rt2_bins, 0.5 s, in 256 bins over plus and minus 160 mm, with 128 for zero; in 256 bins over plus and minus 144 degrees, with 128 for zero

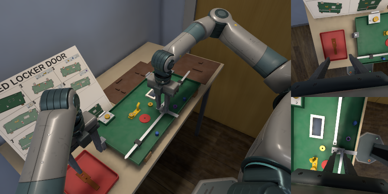R 519 3 46, 0 -2 -100, -100 -9 0, 30. L 525 399 128, 0 0 -100, 9 -100 0, 80. Camera 166 491 686, 50 -53 -69, -76 -65 -5

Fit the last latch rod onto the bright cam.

0 149 75 110 125 128 128 195 128 128 128 128 128 128 96
